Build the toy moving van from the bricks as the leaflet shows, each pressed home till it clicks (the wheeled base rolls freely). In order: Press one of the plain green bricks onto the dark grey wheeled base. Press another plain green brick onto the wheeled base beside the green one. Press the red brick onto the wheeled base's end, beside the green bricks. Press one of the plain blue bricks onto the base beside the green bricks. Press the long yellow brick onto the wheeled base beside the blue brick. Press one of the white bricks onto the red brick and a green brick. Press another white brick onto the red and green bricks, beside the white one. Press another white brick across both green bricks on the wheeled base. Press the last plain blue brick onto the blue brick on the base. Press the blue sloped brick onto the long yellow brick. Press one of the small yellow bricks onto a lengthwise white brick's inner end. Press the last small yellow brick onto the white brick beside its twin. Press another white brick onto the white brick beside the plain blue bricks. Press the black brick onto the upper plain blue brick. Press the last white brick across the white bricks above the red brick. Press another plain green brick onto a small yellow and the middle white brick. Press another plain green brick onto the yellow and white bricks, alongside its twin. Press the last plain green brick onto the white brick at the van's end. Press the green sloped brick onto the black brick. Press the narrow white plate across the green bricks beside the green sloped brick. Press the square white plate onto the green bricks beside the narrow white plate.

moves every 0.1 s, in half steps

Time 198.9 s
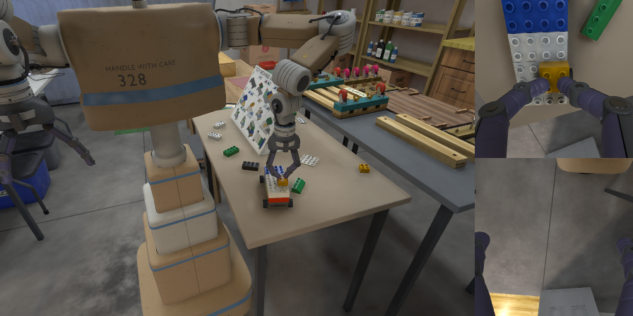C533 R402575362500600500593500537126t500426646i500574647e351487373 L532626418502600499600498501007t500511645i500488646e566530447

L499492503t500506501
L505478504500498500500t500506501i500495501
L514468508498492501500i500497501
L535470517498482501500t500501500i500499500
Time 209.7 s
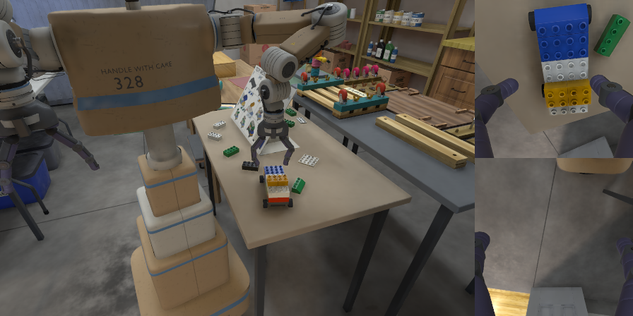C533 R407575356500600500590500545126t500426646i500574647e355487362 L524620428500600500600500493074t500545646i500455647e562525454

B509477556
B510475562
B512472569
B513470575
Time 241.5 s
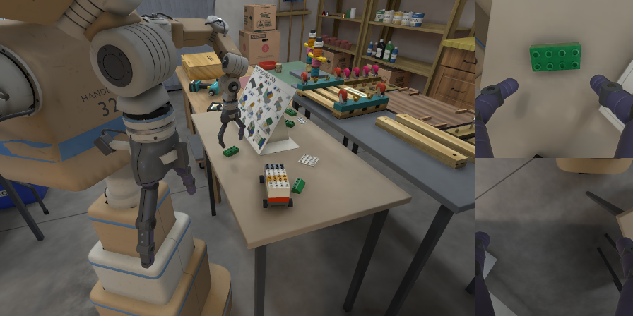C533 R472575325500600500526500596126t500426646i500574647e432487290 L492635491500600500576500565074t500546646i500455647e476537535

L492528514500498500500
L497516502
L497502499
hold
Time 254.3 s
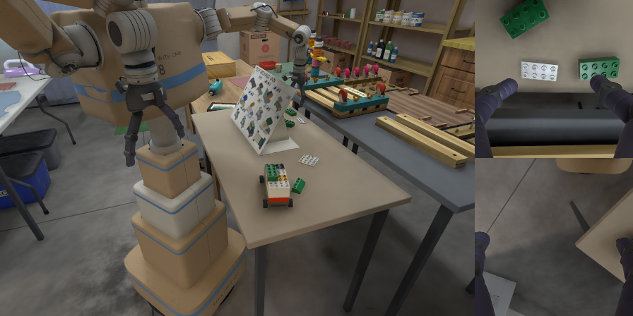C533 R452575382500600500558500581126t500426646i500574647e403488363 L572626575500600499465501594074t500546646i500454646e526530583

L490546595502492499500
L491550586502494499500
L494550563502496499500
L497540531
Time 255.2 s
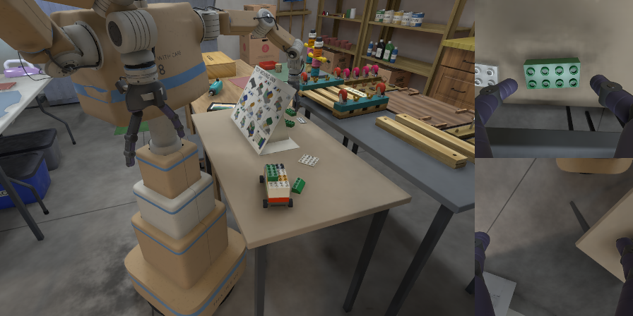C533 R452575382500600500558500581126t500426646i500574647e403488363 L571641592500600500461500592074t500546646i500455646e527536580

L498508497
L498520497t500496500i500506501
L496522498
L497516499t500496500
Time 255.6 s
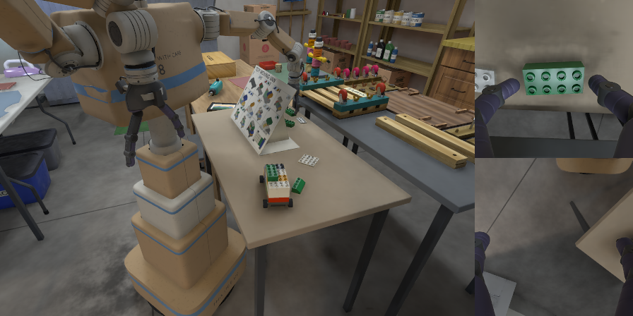C533 R452575382500600500558500581126t500426646i500574647e403488363 L571645592500600500461500592068t500543646i500458647e528538579

L497506499t500496500i500505500
L497500499t500495500i500505500e497512499
Lt500495500i500505500
L497492499t500499500i500502500
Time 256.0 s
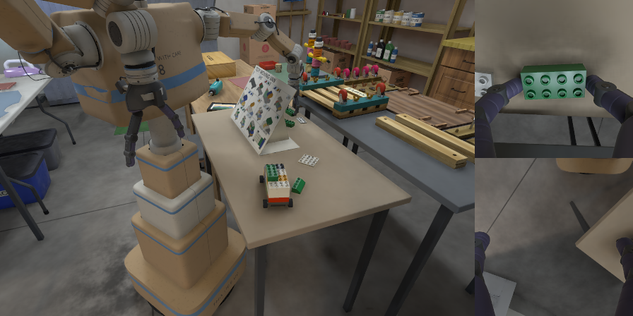C533 R452575382500600500558500581126t500426646i500574647e403488363 L571646592500600500461500592061t500539646i500462647e528540579

L498478497t500488498i500519496
L499464489t500476494i500536489
L501452465t500468490i500546482e491484512
L503448436i500544483
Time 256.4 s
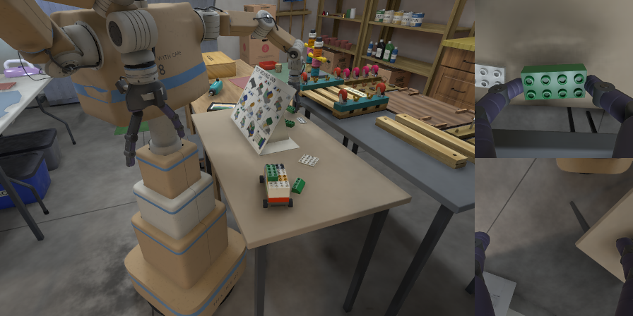C533 R452575382500600500558500581126t500426646i500574647e403488363 L572641590500600500461500592057t500538646i500464646e526537581

L504448410t500467490i500546482
L510450391
L510452384
L508454385498502501500
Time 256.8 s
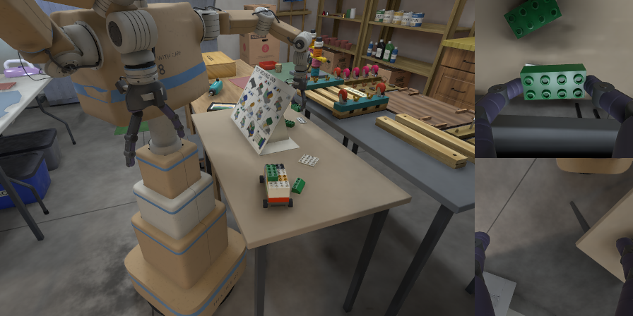C533 R452575382500600500558500581126t500426646i500574647e403488363 L574630567500600501461500592057t500537646i500464646e528534579

L508454385
L509452382e538476442
L508452385
L509452387500502500500
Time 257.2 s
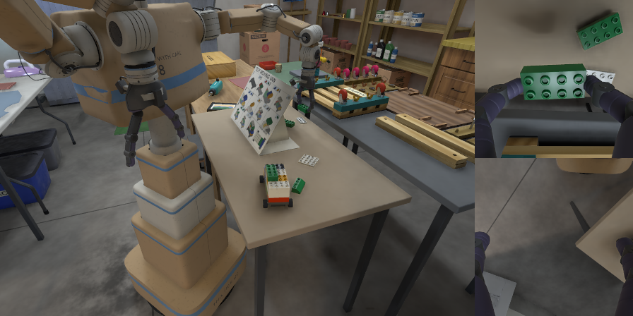C533 R452575382500600500558500581126t500426646i500574647e403488363 L577620542500600500462500593057t500537646i500464646e535529568

L507460399
L504468422
L500480456e512486461
hold
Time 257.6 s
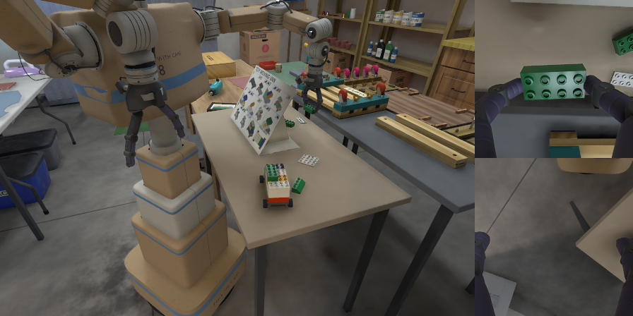C533 R452575382500600500558500581126t500426646i500574647e403487363 L578614525500600500463500593057t500537646i500464646e540526557

hold
L497498502
hold
hold
L497496499
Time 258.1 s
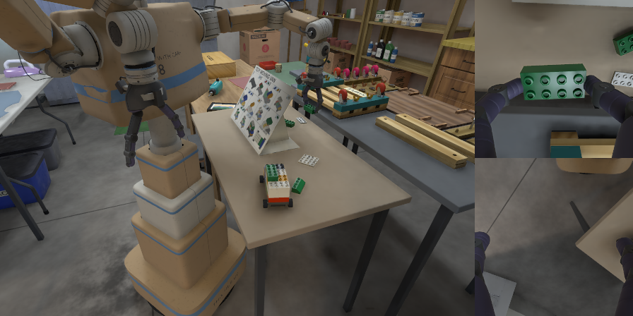C533 R452575382500600500558500581126t500426646i500574647e403487363 L579614525500600500463500593057t500537646i500464646e540526557

L496494498
hold
L497496499
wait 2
B500501496
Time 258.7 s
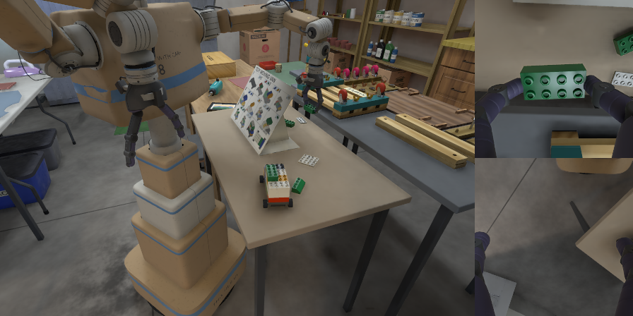C533 R452575382500600500558500581126t500426646i500574647e403487363 L579614524500600500463500593057t500537646i500464646e540525557

B498502484
B497503467
B496505452
B494506441
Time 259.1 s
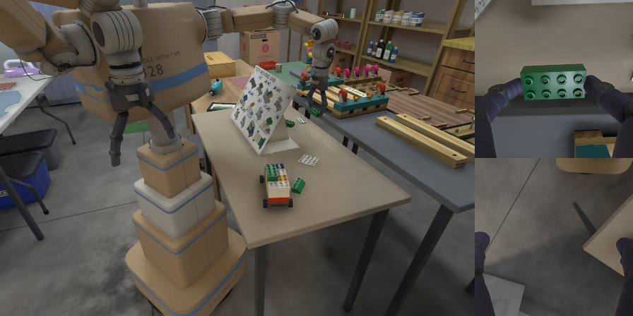C533 R443575381500600500565500576126t500426646i500574647e393487367 L582614512500600500471500596057t500537646i500464646e546525548

B493507434
B494507433
B495507440
B495506449
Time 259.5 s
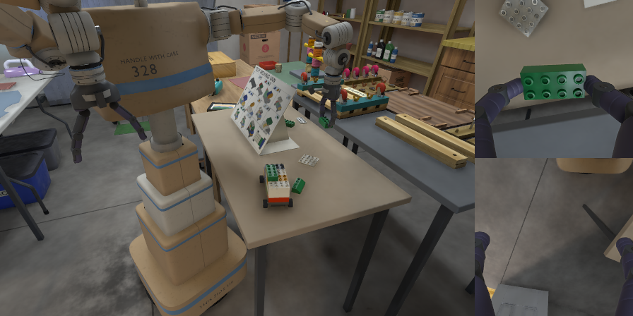C533 R423575384500600500579500562126t500426646i500574647e371487380 L585614486500600500490500600057t500537646i500464646e557525527

B496504461
B498502479
hold
hold
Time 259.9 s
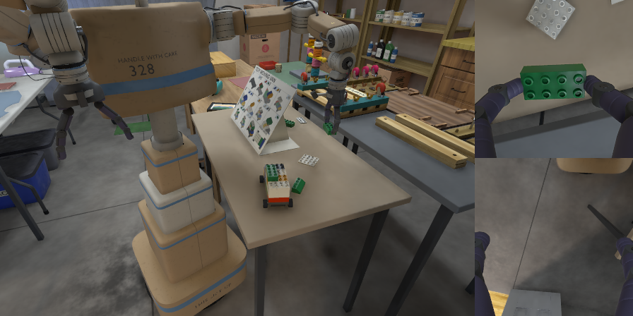C533 R416575386500600500583500556126t500426646i500574647e364487386 L584614475500600500498500600057t500537646i500464646e560525519

hold
hold
hold
L472494475e498490480
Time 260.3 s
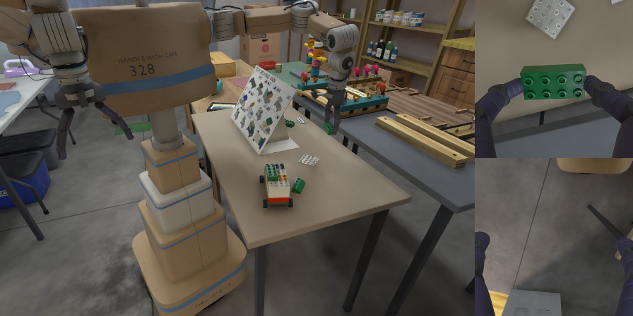C533 R416575386500600500583500556126t500426646i500574647e364487385 L584614475500600500498500600057t500537646i500464646e560525519

L444492446e495486459
L424490426
L413490416e487490429
L410492413500502500500e480482420
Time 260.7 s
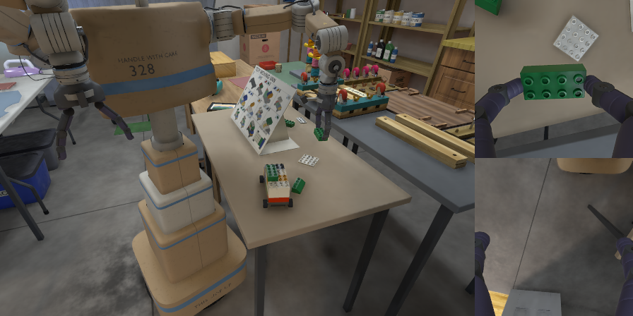C533 R416575386500600500583500556126t500426646i500574647e364487385 L570613461501600500498500600057t500537646i500464646e558523509

L408488410
L409488412
L410488411
L408492410499502503500e450496404
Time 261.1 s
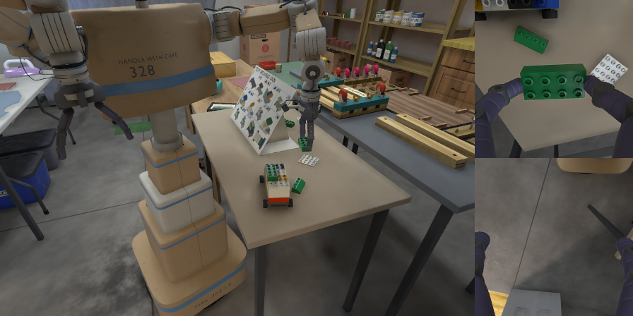C533 R416575386500600500583500556126t500426646i500574647e364488386 L551611441501600500498500600057t500537646i500464646e552521491

L410494413e443490408
L422502423e439496417
L435514438e445514432
L461522464
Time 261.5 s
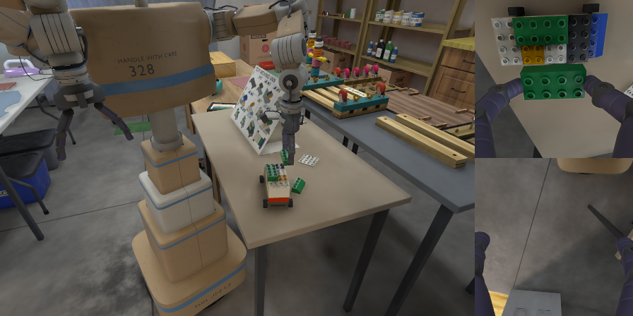C533 R416576385500600500583500556126t500426646i500574647e364488385 L536612425500600501499499600057t500537646i500464646e540521473

L486524487
L497516499
hold
L500498504
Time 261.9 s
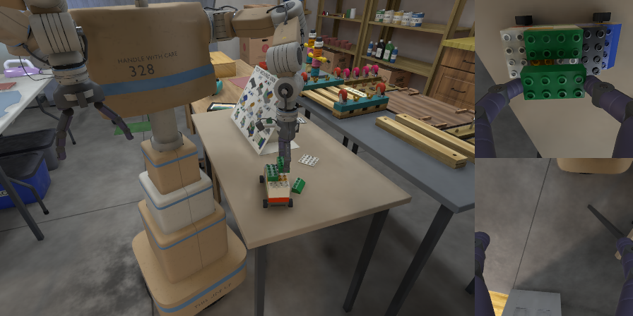C533 R416575386500600500583500556126t500426646i500574647e364487386 L532616422500600500499500600057t500537646i500464646e538524471

L499498503
L499500503
L500512504500502500500
L500524504
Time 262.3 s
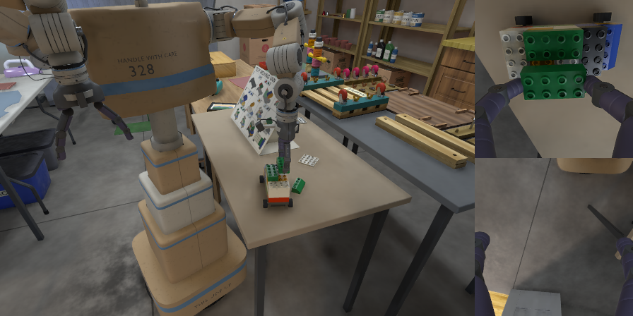C533 R416575385500600500583500556126t500426646i500574647e364487385 L532617422500600500500500600057t500537646i500464646e538524471

L499526503
L498522505
L498514505
L498510504
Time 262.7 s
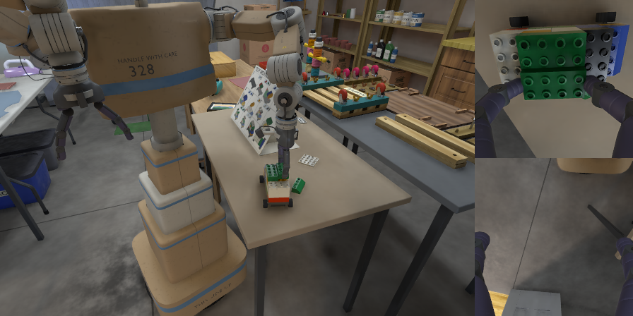C533 R416575385500600500583500556126t500426646i500574647e364487386 L532622422500600500500500600057t500537646i500464646e538528470

L497504502
L495500503
hold
L499502503
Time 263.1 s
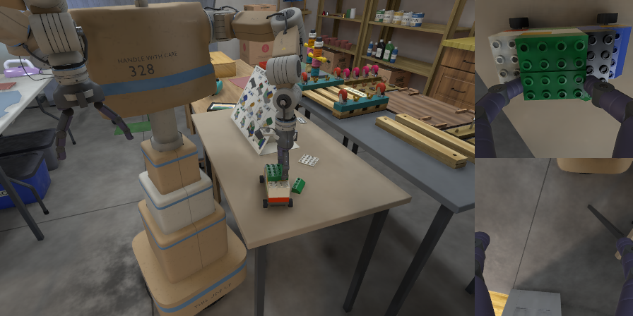C533 R416575386500600500583500556126t500426646i500574647e364487385 L532623422500600500500500600057t500537646i500464646e538528470

L499512503
L499520503
L498524505
L498524505
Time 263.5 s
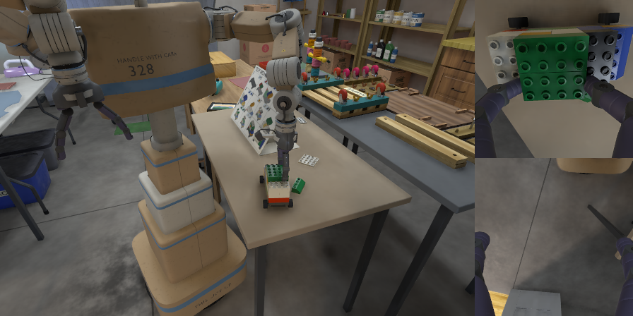C533 R416575386500600500583500556126t500426646i500574647e364487385 L532624422500600500500500600056t500536645i500463646e537530470

L498514505
L499506507
L499504507
hold
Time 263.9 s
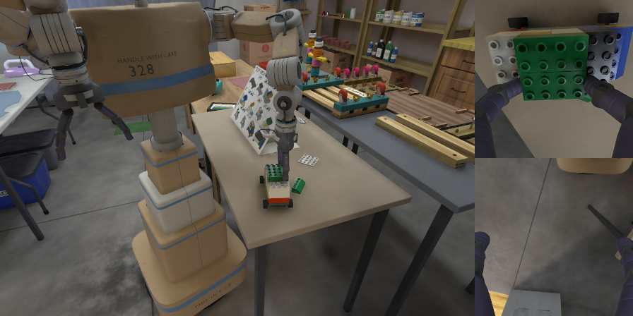C533 R416575385500600500583500556126t500426646i500574647e364488385 L532624422500600500500500600056t500536645i500463646e537529470

hold
hold
hold
hold
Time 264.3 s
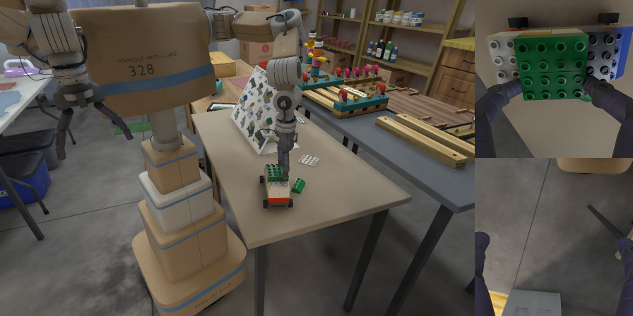C533 R416575386500600500583500556126t500426646i500574647e364487385 L532624422500600500500500600056t500536645i500463646e537529470

L498502505t500473492i500541486
L498498505t500488498i500518497
Lt500501500i500499500
L498494504t500503500i500497500
